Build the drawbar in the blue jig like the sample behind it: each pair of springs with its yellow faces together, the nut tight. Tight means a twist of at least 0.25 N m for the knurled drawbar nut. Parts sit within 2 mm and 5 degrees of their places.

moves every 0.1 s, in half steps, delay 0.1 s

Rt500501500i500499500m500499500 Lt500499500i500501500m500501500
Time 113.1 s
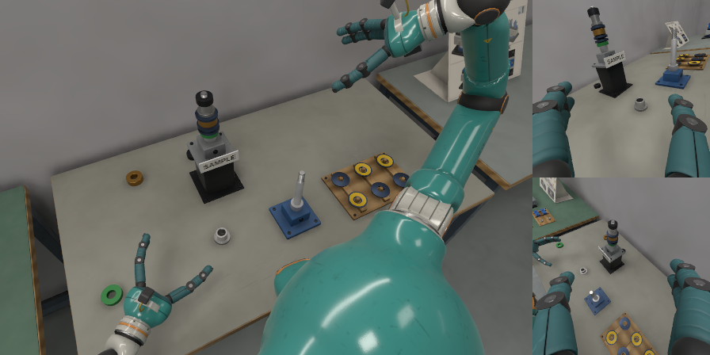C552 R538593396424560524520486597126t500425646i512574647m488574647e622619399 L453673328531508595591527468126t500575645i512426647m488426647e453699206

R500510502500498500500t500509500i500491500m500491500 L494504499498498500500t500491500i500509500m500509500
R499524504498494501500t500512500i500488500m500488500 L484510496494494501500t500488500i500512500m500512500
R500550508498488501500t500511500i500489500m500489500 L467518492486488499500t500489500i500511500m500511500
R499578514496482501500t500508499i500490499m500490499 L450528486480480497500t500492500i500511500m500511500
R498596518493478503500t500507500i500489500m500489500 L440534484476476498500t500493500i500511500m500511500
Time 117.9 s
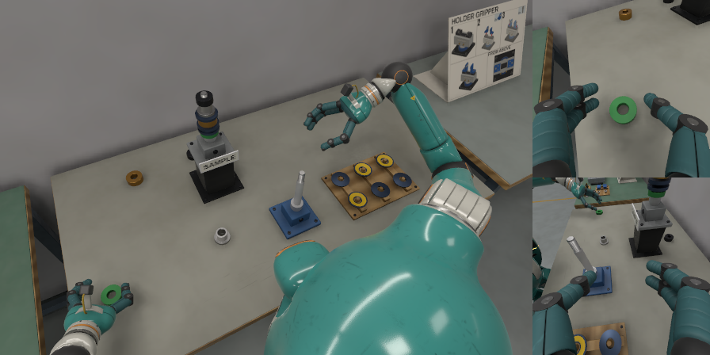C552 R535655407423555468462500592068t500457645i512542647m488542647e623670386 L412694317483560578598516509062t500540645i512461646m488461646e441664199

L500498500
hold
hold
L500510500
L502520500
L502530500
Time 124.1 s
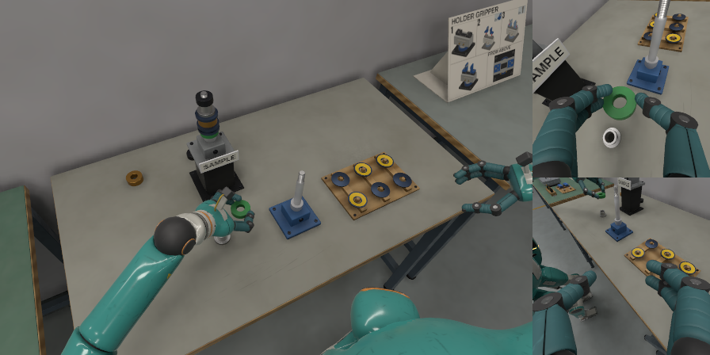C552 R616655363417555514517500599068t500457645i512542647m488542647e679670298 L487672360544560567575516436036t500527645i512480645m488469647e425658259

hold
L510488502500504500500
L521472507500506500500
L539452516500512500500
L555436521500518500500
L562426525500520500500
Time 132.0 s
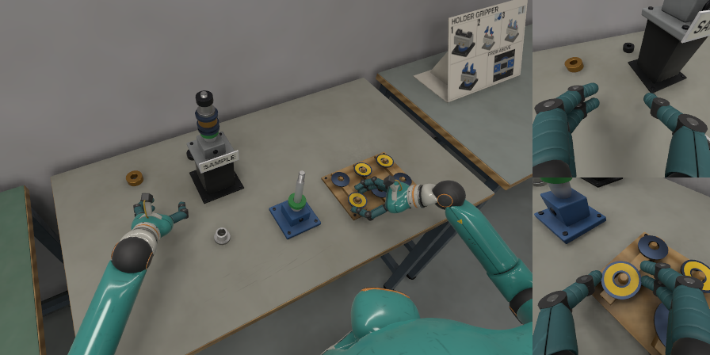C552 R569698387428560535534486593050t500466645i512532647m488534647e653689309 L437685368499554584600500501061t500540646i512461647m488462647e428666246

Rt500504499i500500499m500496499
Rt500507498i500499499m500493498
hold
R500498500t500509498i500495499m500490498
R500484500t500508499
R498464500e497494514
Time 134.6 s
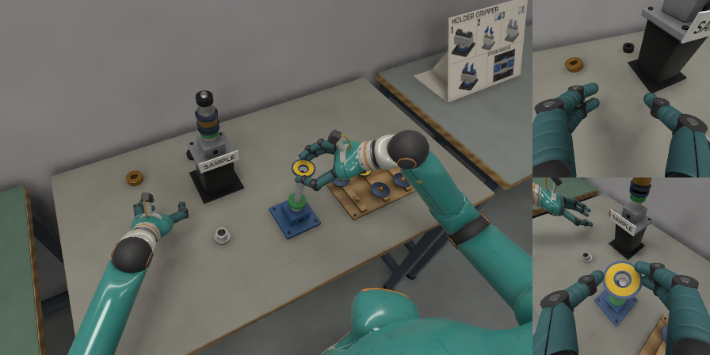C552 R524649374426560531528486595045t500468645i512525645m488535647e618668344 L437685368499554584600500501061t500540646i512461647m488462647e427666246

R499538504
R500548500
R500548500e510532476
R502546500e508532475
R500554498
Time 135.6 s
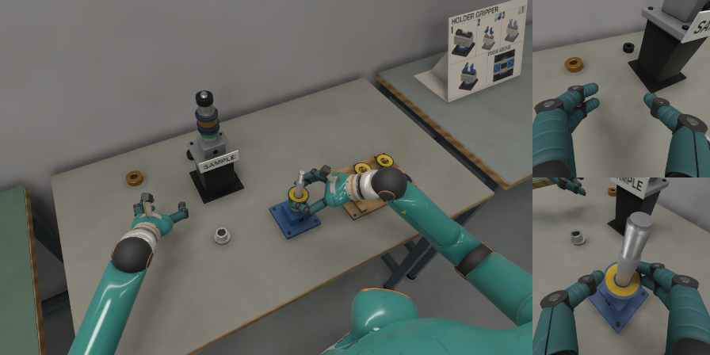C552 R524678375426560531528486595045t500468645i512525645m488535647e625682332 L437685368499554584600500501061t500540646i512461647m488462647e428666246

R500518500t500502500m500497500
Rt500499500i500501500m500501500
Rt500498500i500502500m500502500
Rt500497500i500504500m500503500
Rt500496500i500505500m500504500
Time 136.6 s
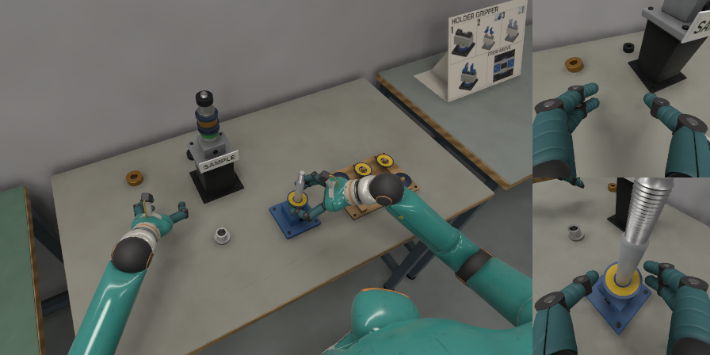C552 R524681375426560531528486595063t500459645i512539646m488540646e625685330 L437685368499554584600500501061t500540646i512461647m488462647e427666246

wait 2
R512496495
R527490490
R549484483
R565482485499500498500t500498500i500503501m500502500
R569498514496500491500e545484500
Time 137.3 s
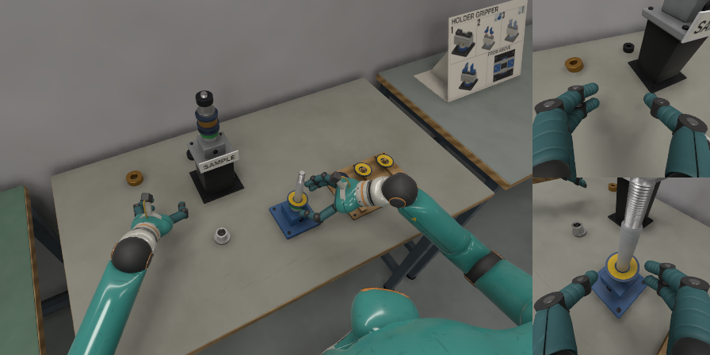C552 R532679372427560531528486595064t500459645i512539646m488540647e630685328 L437685368500554584600500500061t500540646i512461647m488462647e427666246

R560514549494502484500i500502500e527476515
R551528570491504479500e514468526
R546532577491504479500e507464530
R546532577491502479500e501464531
R546532577491502479500e495464530
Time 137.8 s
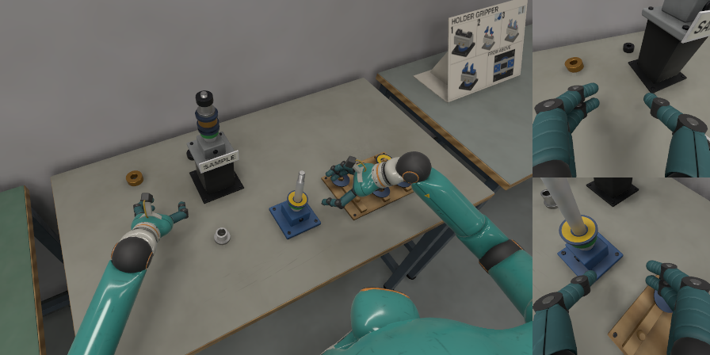C552 R547684388438573528529488595067t500457645i512542646m488542647e638678332 L437685368499554584600500501061t500540646i512461647m488462647e427666246

R542530574492504480500e489466528
R538528567494504480500
R530524548495504485500
R519512531496502491500
R509506514
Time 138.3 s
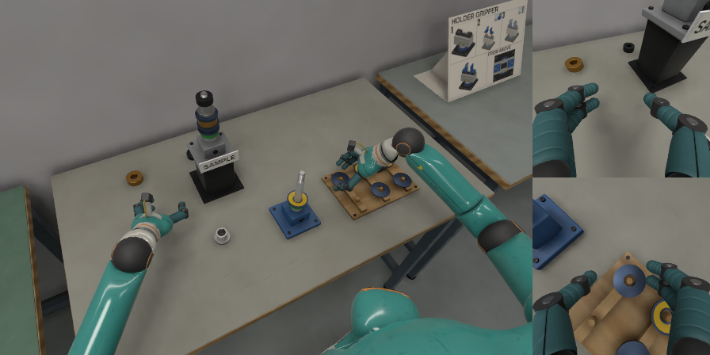C552 R558692404452584524529490595067t500457645i512542646m488542647e636669340 L437685368499554584600500501061t500540646i512461647m488462647e428666246

hold
hold
hold
R501510504
R502522509
R501528506
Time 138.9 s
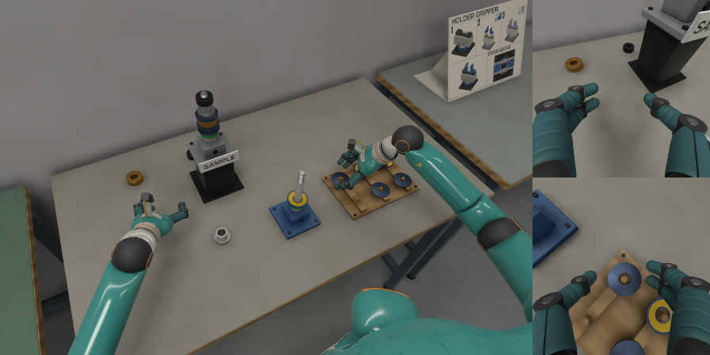C552 R558693406453585523529490595067t500457645i512542646m488542647e635668341 L437685368499554584600500501061t500540646i512461647m488462647e428666246

R500526502
R500516500
hold
R500500500
Rt500504500i500496500m500496500
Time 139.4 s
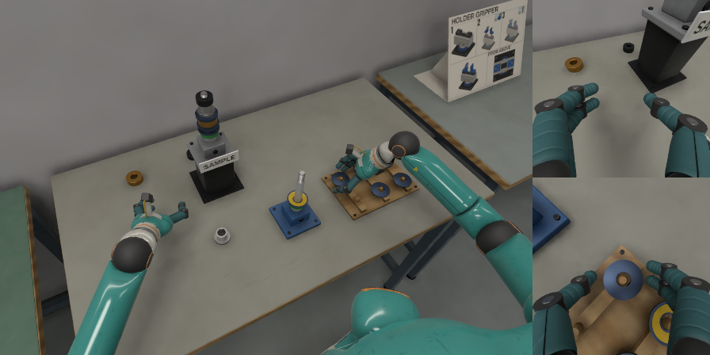C552 R558698407452585523529490595067t500457645i512542646m488542647e635670340 L437685368499554584600500501061t500540646i512461647m488462647e428666246

Rt500512500i500488500m500488500
Rt500512500i500488500
Rt500512500i500488500m500488500
Rt500502500i500499500m500498500
Rt500505499i500499500m500495499
Rt500508498i500498499m500492498
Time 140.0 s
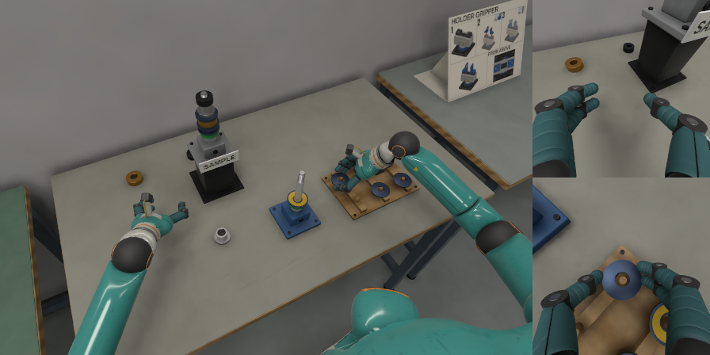C552 R558698407452585523529490595048t500467646i512529647m488535647e635670340 L437685368499554584600500501061t500540646i512461647m488462647e428666246

Rm500491498
R500498500t500511498i500494499m500488498
R500484498
R499468496m500487498
R494446492e497486512
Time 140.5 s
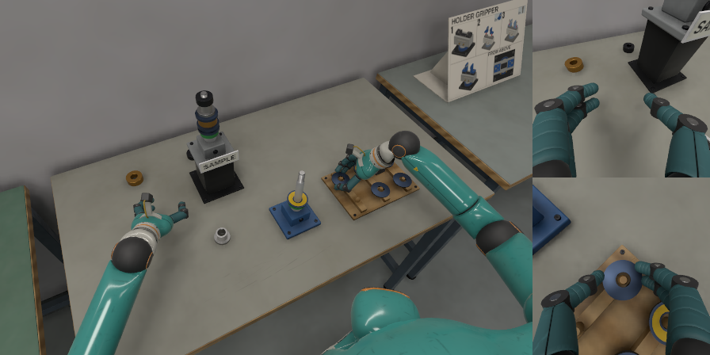C552 R558697406453585523529490595045t500468645i512525646m488535647e635669340 L437685368499554584600500501061t500540646i512461647m488462647e428666246

R487428487e492478517
R476414480500502500500e487470522
R469404476e479462526
R467406474e475460527
R467404474e471456528
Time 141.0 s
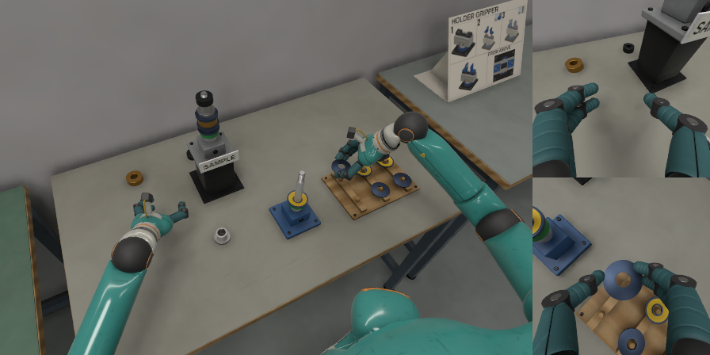C552 R554677402453585524530490595044t500469645i512524645m488535647e632662345 L437685368499554584600500501061t500540646i512461647m488462647e427666246

R468406472e467454527
R466406471e463450526
R466404471e463442524
R466408471e476428523
R459434466500502500500e481434518
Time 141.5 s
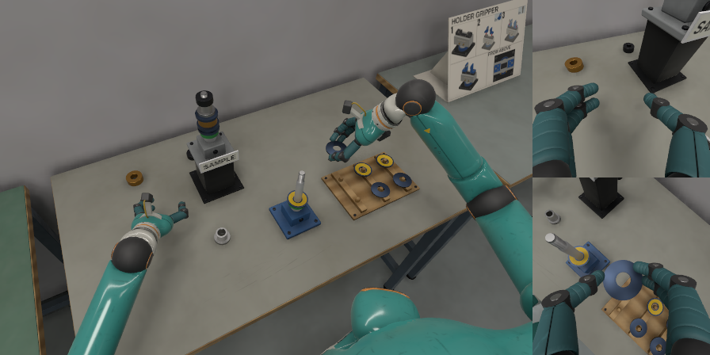C552 R545650394453585524530490595044t500469645i512524645m488535647e623649352 L437685368499554584600500501061t500540646i512461647m488462647e427666246

R452466460e483452512
R449508455e482488506
R451540457e480520499
R451544457e472528495
R451528455e468518496
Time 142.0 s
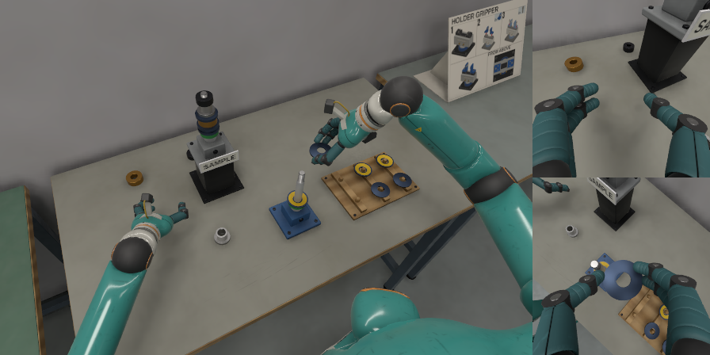C552 R532646383453585525531490594044t500469645i512524645m488535647e618641355 L437685368499554584600500501061t500540646i512461647m488462647e427666246

R460516462e470510497
R471512475
R484504488
hold
hold
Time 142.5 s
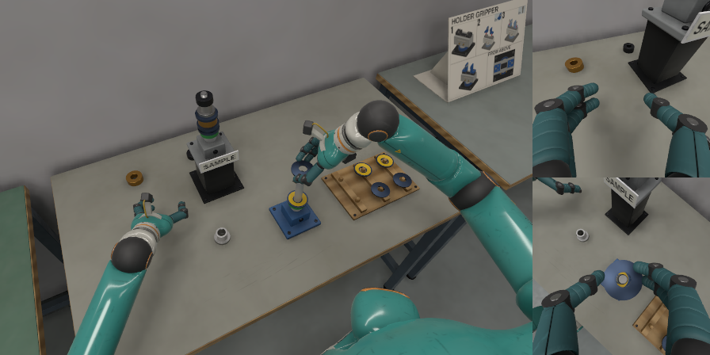C552 R522651375453585525531490594044t500469645i512524645m488535647e611644354 L437685368499554584600500501061t500540646i512461647m488462647e427666246

hold
R502510500
R504522501
R503536503
R502546500
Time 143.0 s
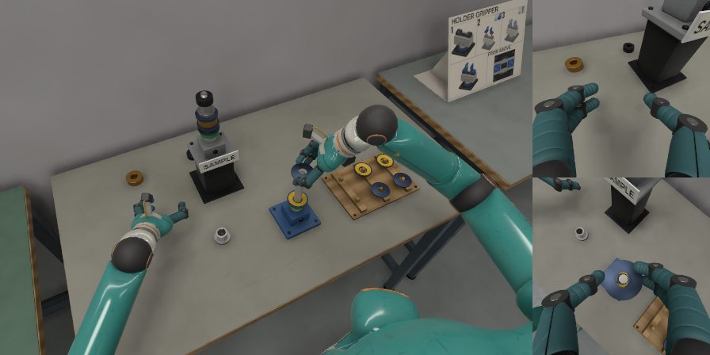C552 R523654375453585525531490594044t500469645i512524645m488535647e612645354 L437685368499554584600500501061t500540646i512461647m488462647e428666246

R500548498
R500544500
R500548500
R500558500e507536487
R500562500e508540483
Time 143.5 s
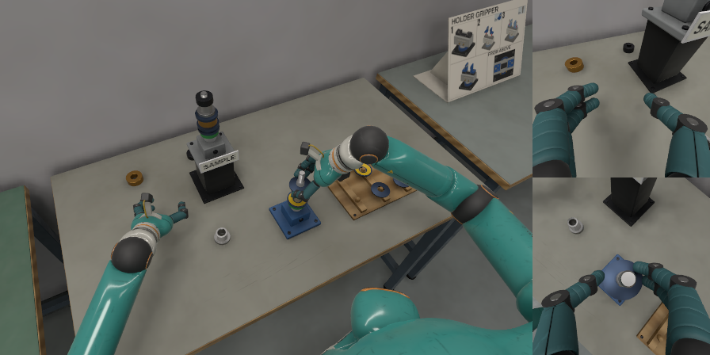C552 R523667375453585525531490594044t500469646i512524645m488535647e616652351 L437685368499554584600500501061t500540646i512461647m488462647e427666246

R502562500
R500546498
R500530498t500507499m500490499
R500514500t500502500m500496500
Rt500499500i500501500m500501500
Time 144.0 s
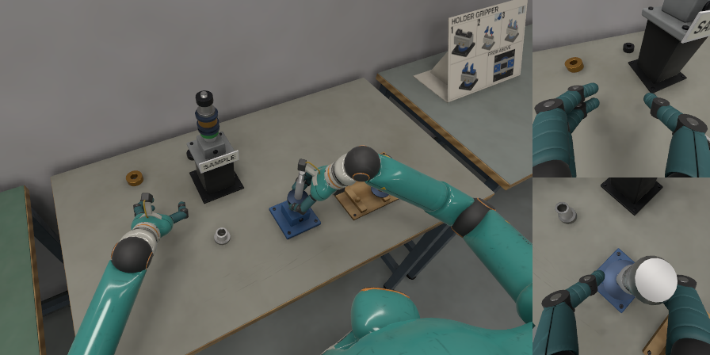C552 R523680375453585525531490594044t500469646i512524645m488536647e618660348 L437685368499554584600500501061t500540646i512461647m488462647e428666246

Rt500498500i500502500m500502500
Rt500497500i500504500m500503500
Rt500496500i500505500m500504500
Rt500492500i500513501m500507500
Ri500512501m500504499
Ri500510501m500500499
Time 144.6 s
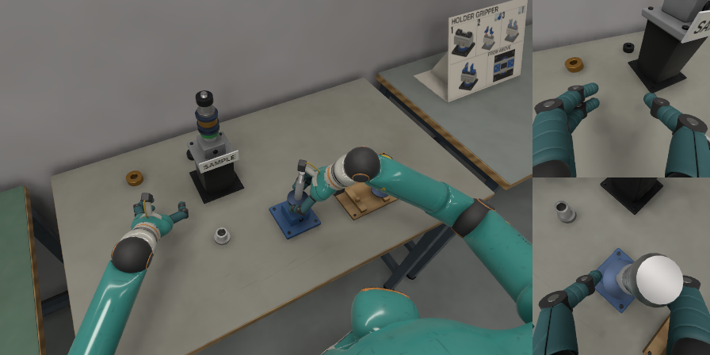C552 R523680375453585525531490594055t500463646i512530646m488541647e618661348 L437685368499554584600500501061t500540646i512461647m488462647e428666246

Rm500497499
hold
hold
R514496493
R532490485t500498500i500503500m500502500
R558484481
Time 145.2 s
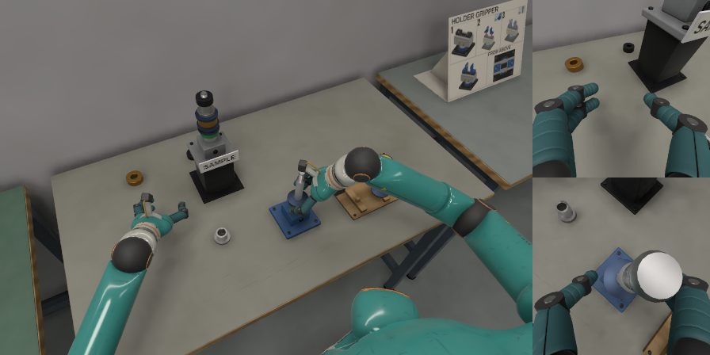C552 R524680375453585525531490594064t500459646i512539647m488540646e619661348 L437685368499554584600500501061t500540646i512461647m488462647e428666246

R577484486501500502500
R584500518504500509500i500501500e587518473
R580518554506500516500
R574526571506500516500
R572526577508500516500
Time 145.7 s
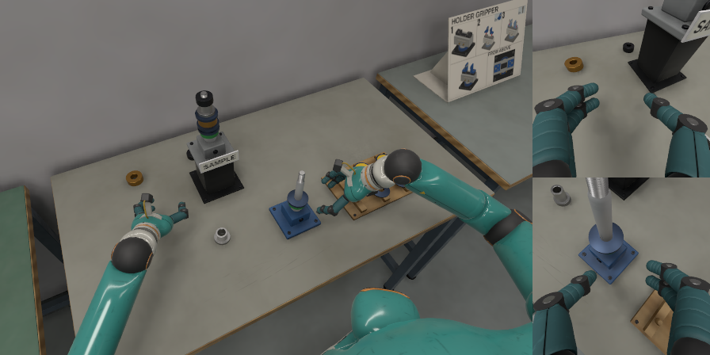C552 R543679377447581527532489594068t500457646i512542647m488542646e639664342 L438685368500554584600500500061t500540646i512461647m488462647e427666246

R572528577508500516500
R573528575508500518500
R571526574508500518500e537518464
R571528574508500516500
R569528574508500516500
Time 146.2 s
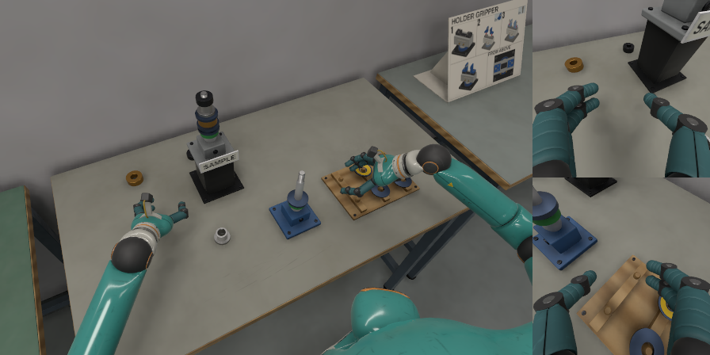C552 R563686398435569532533488593068t500457646i512542647m488542646e654667332 L438685368499554584600500500061t500540646i512461647m488462647e427666246

R564526569509500514500
R548520550507500512500
R531514532504502507500
R515506516503502503500
hold
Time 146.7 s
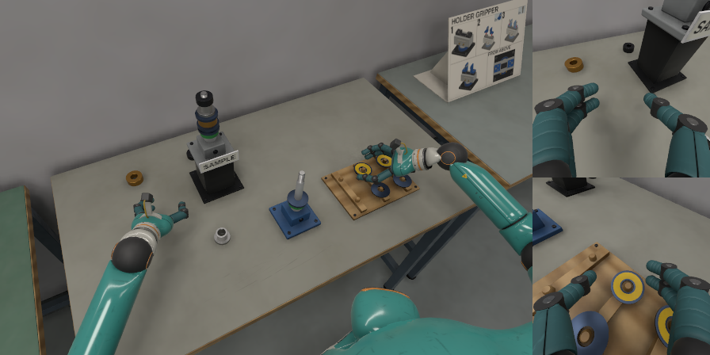C552 R577691414427558536535486593068t500457646i512542647m488542646e656670328 L438685368499554584600500501061t500540646i512461647m488462647e427666246

R500500500
hold
R500502500
R501512504
R503524507
R501528506
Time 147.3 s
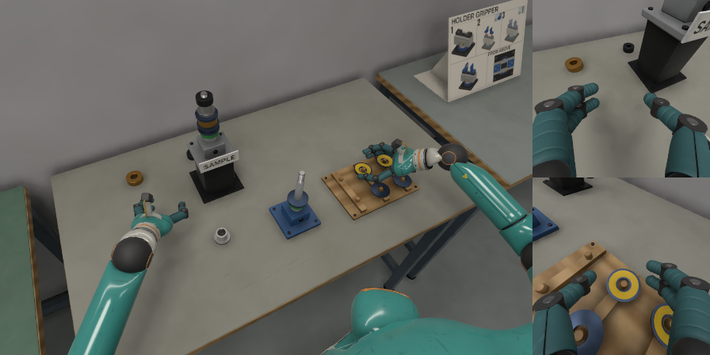C552 R578693415427558537535485592068t500457646i512542647m488542646e656670328 L437685368499554584600500501061t500540646i512461647m488462647e427666246

R500526502
R500516500
hold
hold
Rt500504500i500496500m500496500
